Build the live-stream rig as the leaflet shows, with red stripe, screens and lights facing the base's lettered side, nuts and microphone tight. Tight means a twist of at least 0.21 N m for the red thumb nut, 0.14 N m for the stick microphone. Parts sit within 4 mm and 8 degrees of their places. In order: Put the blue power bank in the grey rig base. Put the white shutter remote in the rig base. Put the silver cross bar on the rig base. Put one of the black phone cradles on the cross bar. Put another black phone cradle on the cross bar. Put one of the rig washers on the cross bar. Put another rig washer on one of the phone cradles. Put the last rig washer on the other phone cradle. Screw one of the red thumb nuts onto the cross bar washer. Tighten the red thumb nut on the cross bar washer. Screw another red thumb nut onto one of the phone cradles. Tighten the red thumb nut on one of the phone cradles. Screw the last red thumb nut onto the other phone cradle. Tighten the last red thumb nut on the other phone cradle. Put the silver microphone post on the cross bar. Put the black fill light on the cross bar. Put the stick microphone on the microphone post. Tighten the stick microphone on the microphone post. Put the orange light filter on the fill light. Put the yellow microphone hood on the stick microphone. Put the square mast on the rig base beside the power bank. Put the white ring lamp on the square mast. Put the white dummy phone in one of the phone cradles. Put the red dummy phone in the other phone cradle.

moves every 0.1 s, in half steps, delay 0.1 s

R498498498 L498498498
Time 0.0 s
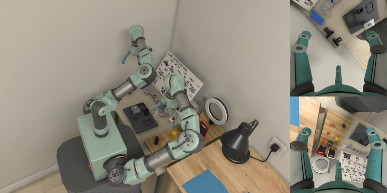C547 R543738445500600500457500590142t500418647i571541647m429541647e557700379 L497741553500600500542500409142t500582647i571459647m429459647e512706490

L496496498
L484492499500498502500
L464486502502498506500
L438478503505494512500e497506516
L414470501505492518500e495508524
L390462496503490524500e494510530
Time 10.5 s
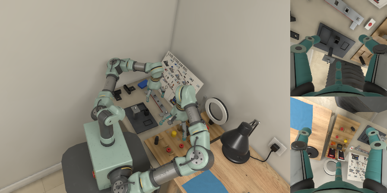C547 R554737426500600500464500593142t500418647i571541647m429541647e564700360 L528782523499600502600501490105t500564647i551471647m449471647e463740541

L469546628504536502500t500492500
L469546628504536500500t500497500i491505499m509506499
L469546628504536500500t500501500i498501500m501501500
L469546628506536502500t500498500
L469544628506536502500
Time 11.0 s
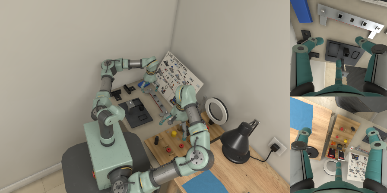C547 R554738427500600500464500593142t500418647i571541647m429541647e564700360 L522793551499600504594502465089t500556647i544475646m456475646e453745542

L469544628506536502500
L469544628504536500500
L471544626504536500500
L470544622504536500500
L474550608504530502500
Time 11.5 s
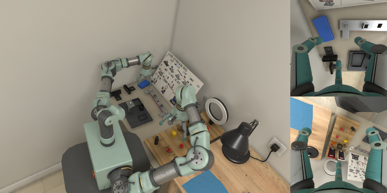C547 R554738426500600500464500593142t500418647i571541647m429541647e564700360 L516803579499600506581504442091t500554647i546473647m454473647e453748542

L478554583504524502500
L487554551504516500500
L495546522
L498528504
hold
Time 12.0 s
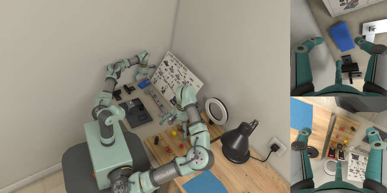C547 R554738427500600500464500593142t500418647i571541647m429541647e564700360 L512815596500600508570506429091t500554647i546473647m454473647e461752542

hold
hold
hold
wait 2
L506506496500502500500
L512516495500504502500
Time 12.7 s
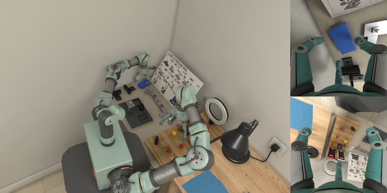C547 R554738426500600500464500593142t500418647i571541647m429541647e564700360 L512817596500600509570506429091t500554647i546473647m454473647e461753542

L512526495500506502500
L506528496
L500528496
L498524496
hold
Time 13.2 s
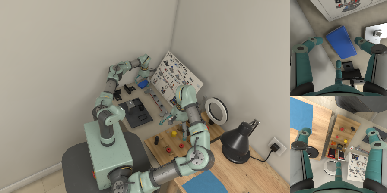C547 R554738426500600500464500593142t500418647i571541647m429541647e564700360 L514822596500600509568507427091t500554647i546473647m454473647e463755542

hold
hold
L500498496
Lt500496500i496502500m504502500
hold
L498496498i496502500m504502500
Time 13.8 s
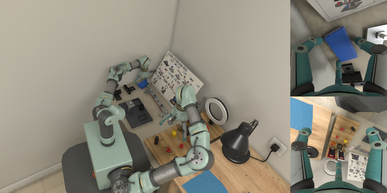C547 R554738426500600500464500593142t500418647i571541647m429541647e564700360 L514825596500600509568506427090t500553647i546474647m454474647e463756542

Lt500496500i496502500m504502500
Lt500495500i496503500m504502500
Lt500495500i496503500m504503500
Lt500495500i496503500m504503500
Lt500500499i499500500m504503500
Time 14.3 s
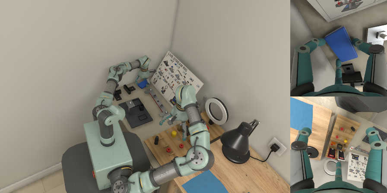C547 R554738426500600500464500593142t500418647i571541647m429541647e564700360 L514825596500600509568506427076t500546647i539477647m460477647e464756542

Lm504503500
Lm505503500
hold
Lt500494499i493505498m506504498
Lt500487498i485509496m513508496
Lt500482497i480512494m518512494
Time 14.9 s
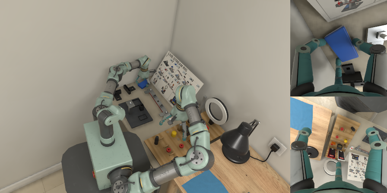C547 R554738426500600500464500593142t500418647i571541647m429541647e564700360 L514825596500600509568506427072t500547646i538478647m465479647e464756542

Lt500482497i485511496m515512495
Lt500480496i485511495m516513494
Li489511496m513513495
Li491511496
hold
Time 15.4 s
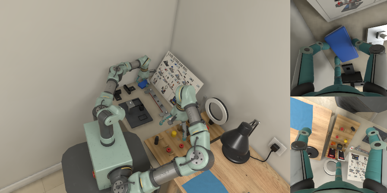C547 R554738426500600500464500593142t500418647i571541647m429541647e564700360 L514825596500600509568506427057t500546646i525480644m474480645e464756542

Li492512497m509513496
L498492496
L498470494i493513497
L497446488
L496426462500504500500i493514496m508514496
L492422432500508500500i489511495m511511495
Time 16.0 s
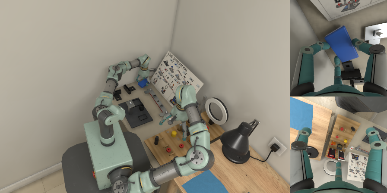C547 R554738427500600500464500593142t500418647i571541647m429541647e564700360 L514820596500600509568507427057t500546646i526481645m475480645e463755542

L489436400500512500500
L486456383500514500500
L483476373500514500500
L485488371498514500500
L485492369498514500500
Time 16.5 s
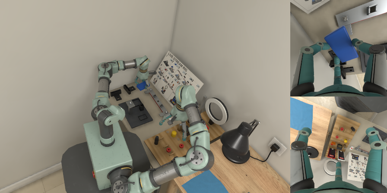C547 R554737426500600500464500593142t500418647i571541647m429541647e564700360 L511810574501600510561507421057t500546646i525480645m476480645e447751542

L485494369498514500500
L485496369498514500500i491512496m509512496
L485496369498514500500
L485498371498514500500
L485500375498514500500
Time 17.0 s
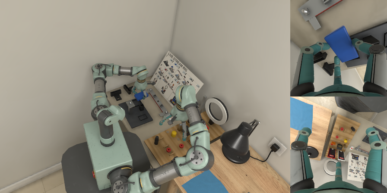C547 R554738426500600500464500593142t500418647i571541647m429541647e564700360 L508810547502600509553507415056t500546646i525480645m476480645e437753541

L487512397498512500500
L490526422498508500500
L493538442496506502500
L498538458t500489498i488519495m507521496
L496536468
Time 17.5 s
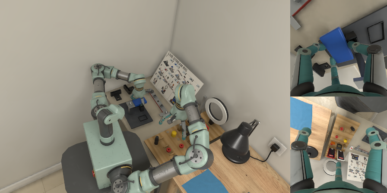C547 R553737427500600499464501593142t500418647i571541647m429541647e564700360 L506813533504599510548507413060t500534643i528468645m481466644e436753541

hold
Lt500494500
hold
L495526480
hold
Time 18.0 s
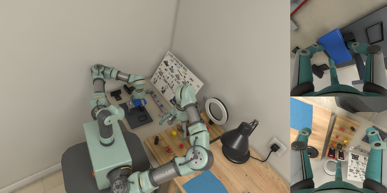C547 R554738427500600500464500593142t500418647i571541647m429541647e564700360 L507815532504600509548506412064t500535644i528465645m481463643e436754541

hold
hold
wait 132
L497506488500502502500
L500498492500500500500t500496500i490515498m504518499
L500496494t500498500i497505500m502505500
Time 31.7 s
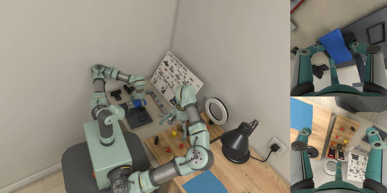C547 R554737427500600500464500593142t500418647i571541647m429541647e564700360 L507815532504600509548506413064t500535645i527466645m480464643e436754541

Lt500500499i501499500m500499500
L500496494t500501500i502499500m498499500
L500496498t500500499i500501500m500501500
L498496500t500502500i501501500m499501500
L496496500t500505500i503500500m497500500
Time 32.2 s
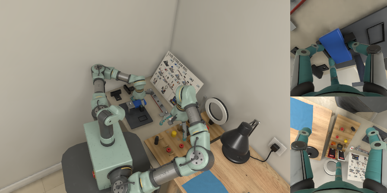C547 R554738426500600500464500593142t500418647i571541647m429541647e564700360 L507815531504600509549506413067t500535645i528464645m479461644e436754541

L496496502t500509501i509505501m489502501
L496496502t500509502i507507501m488508502
L496496502t500513502i507507501m489506502
L496496502t500513502i505506501m491508502
L496496504t500515501i505504500m491506501
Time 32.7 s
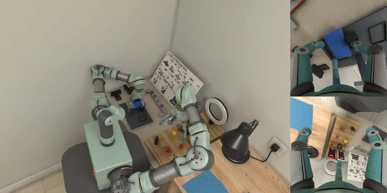C547 R554737426500600500464500593142t500418647i571541647m429541647e564700360 L506815532504600509549506413073t500542646i536471646m467468646e435754541

Lt500514500i504502500
L498496502t500515500i504500500m494502500
L498496502t500514500i504499500m495500500
L498494502t500515499i504499500m496499500
L498492500m497499500
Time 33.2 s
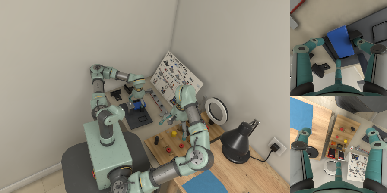C547 R554737427500600500464500593142t500418647i571541647m429541647e564700360 L505814534504600509548506413085t500552647i543474647m457474647e434754541

L500490498
L500486498
L500482498t500507500
L500480498t500505500
L500476498t500504500
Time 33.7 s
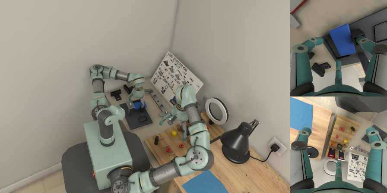C547 R554738426500600500464500593142t500418647i571541647m429541647e564700360 L505813534503600509548507413093t500559646i545474647m454474647e433754541

L500474500t500501500
L500468500t500499500
L500466500t500494500
L500462498t500493500
L500460498t500494500
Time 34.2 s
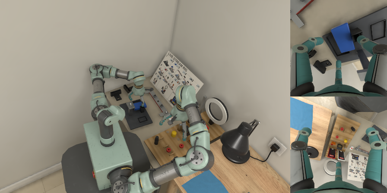C547 R554738426500600500464500593142t500418647i571541647m429541647e564700360 L505808534504600509548506413093t500559647i545474647m454474647e434753540

L498462498
L498466498
L498476498
hold
hold
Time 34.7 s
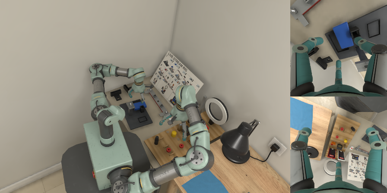C547 R554737426500600500464500593142t500418647i571541647m429541647e564700360 L505801534504600509548506413090t500554647i545474647m454474647e434752541

hold
L500470496500496500500t500504500i505497500m496498500
L500446496500490498500t500508500i508495500m492496500
L502442496500478498500i507496500m493496500
L502456494498468498500e516480499
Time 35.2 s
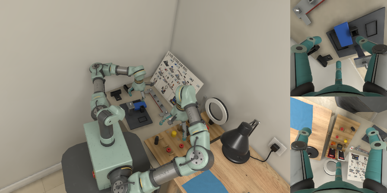C547 R554738427500600500464500593142t500418647i571541647m429541647e564700360 L505795534504600509551506414101t500559647i551471647m449471647e435751541

L502474494496458500500
L502482494496454500500
L502488494498454500500
L502492494498454500500
L502494494498454498500
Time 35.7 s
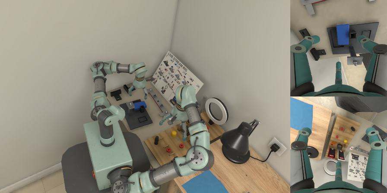C547 R554738426500600500464500593142t500418647i571541647m429541647e564700360 L506791533502600508575504434106t500561647i553469647m447469647e437748541

L502494494498454498500
L502496494498454498500
L502496494496454498500
L502498494496454498500
L502496494496454498500
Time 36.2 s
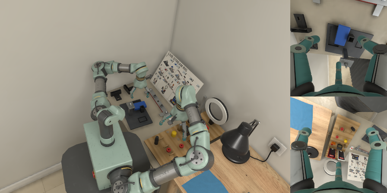C547 R554738426500600500464500593142t500418647i571541647m429541647e564700360 L506790533500600506593502463106t500561647i553469647m447469647e439748541

L502498494498454500500
L502498492498454500500
L502500492498454500500
L502502492498454498500
L502506494496454498500
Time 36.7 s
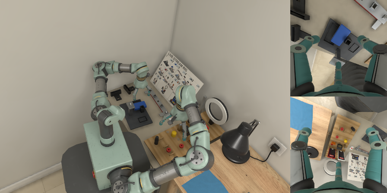C547 R554738426500600500464500593142t500418647i571541647m429541647e564700360 L507791532499600503600501496106t500561647i553469647m447469647e440749541

L502510494496454498500
L502518494498454498500
L502528494498456498500
L502548494498468500500
L500564496498478500500
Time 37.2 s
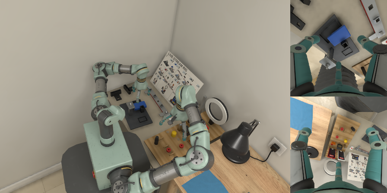C547 R554738426500600500464500593142t500418647i571541647m429541647e564700360 L508795531500600501596500529106t500561647i553469647m447469647e440750541

L500564498
L498552498
L498530496
hold
hold
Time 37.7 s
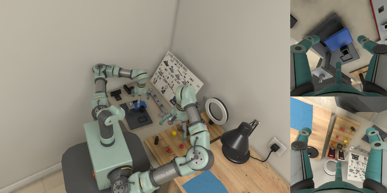C547 R554738427500600500464500593142t500418647i571541647m429541647e564700360 L508806531500600500594500535106t500561647i553469647m447469647e439753541

hold
hold
L498516498t500502500i502499500m499499500
L496536498
L494550498502498500500m499499500
L496550498
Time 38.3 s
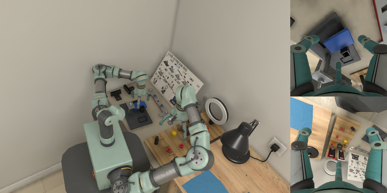C547 R554738426500600500464500593142t500418647i571541647m429541647e564700360 L507811530500600500594500535109t500563647i554469647m446469647e438754541

L498546498
L500540498500500498500
L500526498
hold
hold
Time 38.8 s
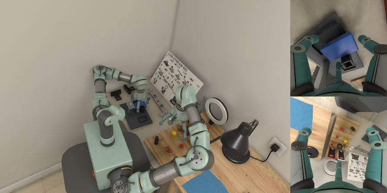C547 R554738426500600500464500593142t500418647i571541647m429541647e564700360 L507820531500600500593500536110t500563647i554468647m446469647e438756541

hold
Lt500494500i497502500m503502500
Li496502500m504502500
Li496502500m504502500
Li496502500m504502500
Lt500499500i496502500m504503500
Lt500499500i496503500m504503500
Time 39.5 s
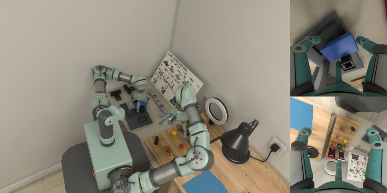C547 R554738426500600500464500593142t500418647i571541647m429541647e564700360 L507820531501600500593499536099t500557647i550471647m450471647e437756541

Lt500497500i496503500m504503500
Lt500497500i496503500m504502500
Lt500497500i496502500m504502500
Lt500502500i496502500m504502500
Li496502500m504502500
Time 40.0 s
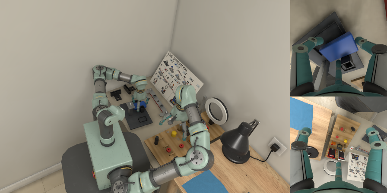C547 R554738426500600500464500593142t500418647i571541647m429541647e564700360 L507820531501600500593499536089t500555647i545475647m456475647e437756541

Li496502500m504503500
Li496502500m504503500
Li496502500m504503500
Li496503500m505502500
Li496503500m505502500
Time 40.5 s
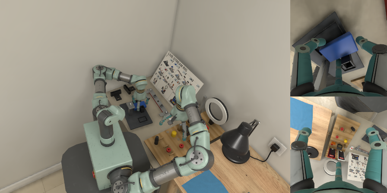C547 R554738426500600500464500593142t500418647i571541647m429541647e564700360 L507820531501600500593499536082t500557647i539477647m462478647e437756541

Li496503500m505502500
Li495502500m505503500
Li495502500m500501500
Lt500496500i497501499m503502499
Lt500491500i491505498m509505498
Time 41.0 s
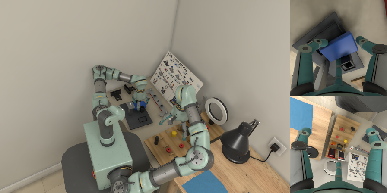C547 R554738426500600500464500593142t500418647i571541647m429541647e564700360 L507820531501600500593499536074t500557647i535481647m466481647e437756541

Lt500485499i484509495m517509495
Lt500483499i480511493m521511493
hold
hold
Li480510493
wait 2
L492488502
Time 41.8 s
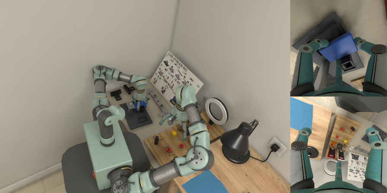C547 R554738426500600500464500593142t500418647i571541647m429541647e564700360 L507820531501600500593499536069t500552647i533481646m467482647e437756541

L484482507500498500500
L475482513498498500500
L467488518498496500500
L465492520
L467494520498496500500
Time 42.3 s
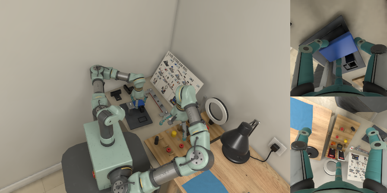C547 R554738426500600500464500593142t500418647i571541647m429541647e564700360 L503818533501600499593500537069t500552647i533481646m467482647e433756540

L479494513
hold
hold
hold
Lt500486498i480510493m521510492
hold
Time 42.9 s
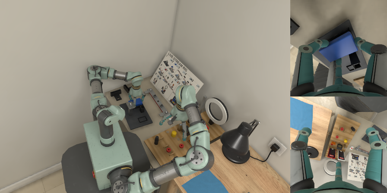C547 R554738426500600500464500593142t500418647i571541647m429541647e564700360 L500818536500600498592500539069t500552647i533481646m467482646e429756539

L498496496
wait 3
L500502496502500498500
L500508492502498498500
L498510492
L498508494i479509493m521510493
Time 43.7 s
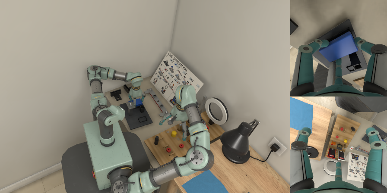C547 R554738426500600500464500593142t500418647i571541647m429541647e564700360 L500819535501600499592499539069t500552646i533481646m468482646e429756539

L498506498
L500506498
L500504498
hold
hold
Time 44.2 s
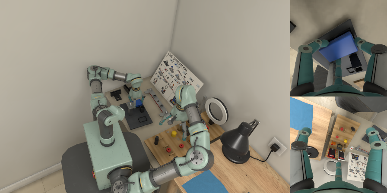C547 R554737426500600500464500593142t500418647i571541647m429541647e564700360 L500821535501600499592499539069t500552646i533481646m468481646e429756539

hold
hold
L498498496
L498502496
Li478508493m520510493
L500502496t500490499i483506495m516508495
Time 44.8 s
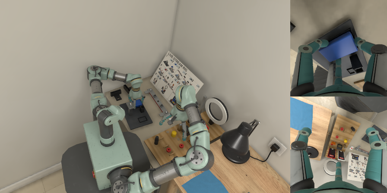C547 R554737426500600500464500593142t500418647i571541647m429541647e564700360 L500821535501600499592499539069t500552646i533481646m468481646e429756539

Lt500497500i494502499m505503499
Lt500501500i501500500m499500500
Lt500502500i502499500m498499500
Lt500503500i503498501m498498500
Lt500504500i503498501m497498500
Lt500506500i513492501m488493500
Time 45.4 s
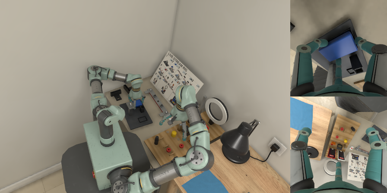C547 R554738426500600500464500593142t500418647i571541647m429541647e564700360 L500822535501600499592499539073t500554646i535480646m466480647e429756539

Lt500503500i515490501
Lt500499500i515490500m491495500
Lt500495500i504497500
Li499501500
Li497502500
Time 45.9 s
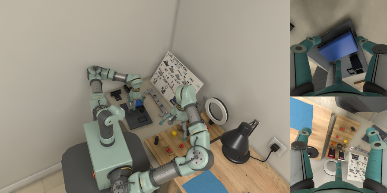C547 R554738427500600500464500593142t500418647i571541647m429541647e564700360 L500822535501600499592499539096t500557646i550471646m454473647e429756539

hold
hold
L506470502
L516444505t500497500i496502500m503502500
L524418503t500489500i489506500m510506500
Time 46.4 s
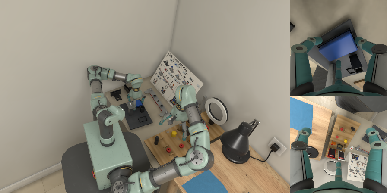C547 R554738426500600500464500593142t500418647i571541647m429541647e564700360 L500820535501600499592499539092t500554646i547473646m454473647e429756539

L532412494t500489500m510506500
Re500500504 L553412479t500488500i490506500m510506500e565478513
L580420466502498500500t500489500i490506500m509506500
L606438454t500494499i492505498m508505498
L619460448502496502500t500498500i498501500m502502500
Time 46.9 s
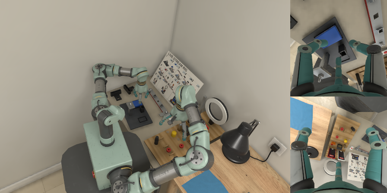C547 R554737426500600500464500593142t500418647i571541647m429541647e564700360 L511803533502600500592499540059t500537646i533481647m467481647e439753541

L625480443t500495499i495503499m506503499
L627490441t500486497i484509495m516509495
L627494441500498500500t500499500i498501500m503501500
L627498441i504498502m496497502
L627502441500496500500t500506502
